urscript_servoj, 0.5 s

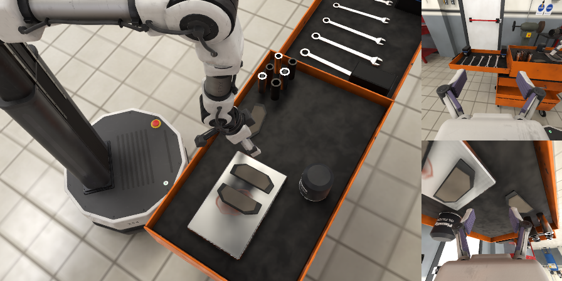R joints 100 21 107 -14 27 -16, 497 -352 866, 34 4 -94, -14 99 -1, 70. L joints 89 43 107 98 -89 -19, 463 328 996, 78 -62 -7, -63 -78 -2, 96. Torso joints 845. Camera 384 -814 1774, 1 47 -88, 97 -21 -10
servoj([1.7375, 0.3658, 1.8605, -0.2441, 0.4626, -0.2765]) # right
rq_move(70) # right
servoj([1.5483, 0.7588, 1.8709, 1.7157, -1.5621, -0.3327]) # left
rq_move(0) # left
set_torso([0.845])

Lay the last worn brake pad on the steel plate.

servoj([1.7174, 0.2511, 1.7517, -0.6500, 0.3570, -0.1577]) # right
servoj([1.5482, 0.7591, 1.8708, 1.7148, -1.5623, -0.3328]) # left
